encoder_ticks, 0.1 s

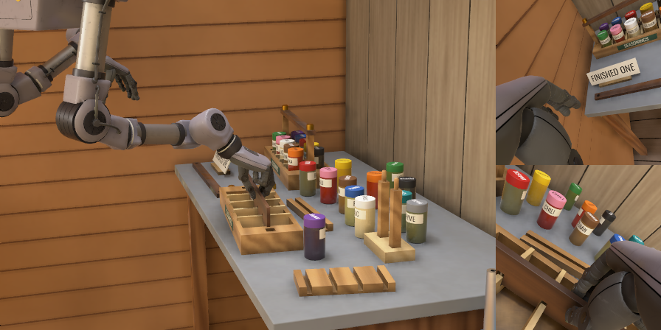R joints -20 -2 100 -27 -45 46, 373 -309 83, 10 2 -99, 84 -53 8, 2, tips 15 37 124, 21 54 126, 5 54 125, -12 43 56, -28 40 51. L joints -13 12 135 8 -85 8, 385 300 266, 0 0 -100, -100 0 0, 96, tips 15 12 123, 26 -105 124, 5 -106 125, -16 -106 122, -40 -102 103. Torso joints 654. Base. Camera -840 -1558 588, 67 70 -24, 72 -69 -3
1826,2027,3186,1740,1536,2567,2,15,37,124,21,54,126,5,54,125,-12,43,56,-28,40,51,1906,2182,3581,2134,1086,2142,96,15,12,123,26,-105,124,5,-106,125,-16,-106,122,-40,-102,103,654,0,0,2048

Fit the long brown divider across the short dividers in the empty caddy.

1826,2028,3172,1734,1548,2576,0,21,70,107,19,34,117,5,39,116,-12,43,56,-27,40,51,1906,2182,3581,2135,1086,2142,96,15,12,123,26,-105,124,5,-106,125,-16,-106,122,-40,-102,103,654,0,0,2048
